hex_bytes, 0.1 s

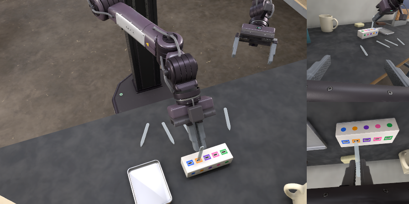R 86 593 299, 21 72 -66, 95 0 30, 9. L 306 601 635, -32 24 -91, -94 -1 33, 110. Camera 705, -5 80 60, 100 6 0

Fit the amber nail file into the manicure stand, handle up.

8118008148028107FEFFF800800800800800800000
